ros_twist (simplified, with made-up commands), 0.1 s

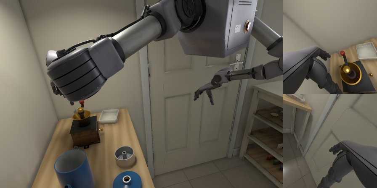R 147 -263 851, 0 0 -100, 100 0 0, 96, tips 15 -12 123, 26 105 124, 5 106 125, -16 106 122, -40 102 103. L 460 461 1051, 0 0 -100, -98 18 0, 96, tips 15 12 123, 26 -105 124, 5 -106 125, -11 -40 71, -27 -36 67. Base. Camera -295 679 1360, 68 -61 -41, -69 -72 -7

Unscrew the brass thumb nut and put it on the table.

right_twist: {linear: {x: 0.000, y: 0.000, z: 0.000}, angular: {x: 0.00, y: 0.00, z: 0.00}}
right_gripper: {position: 0.096}
right_thumb: {thumb_x: 0.000, thumb_y: 0.000, thumb_z: 0.000}
right_index: {index_x: 0.000, index_y: 0.000, index_z: 0.000}
right_middle: {middle_x: 0.000, middle_y: 0.000, middle_z: 0.000}
right_ring: {ring_x: 0.000, ring_y: 0.000, ring_z: 0.000}
right_little: {little_x: 0.000, little_y: 0.000, little_z: 0.000}
left_twist: {linear: {x: 0.000, y: 0.000, z: 0.000}, angular: {x: 0.00, y: 0.00, z: 0.00}}
left_gripper: {position: 0.096}
left_thumb: {thumb_x: 0.000, thumb_y: 0.000, thumb_z: 0.000}
left_index: {index_x: 0.000, index_y: 0.000, index_z: 0.000}
left_middle: {middle_x: 0.000, middle_y: 0.000, middle_z: 0.000}
left_ring: {ring_x: 0.000, ring_y: 0.000, ring_z: 0.000}
left_little: {little_x: 0.000, little_y: 0.000, little_z: 0.000}
cmd_vel: {linear: {x: 0.000, y: 0.000}, angular: {z: 0.00}}
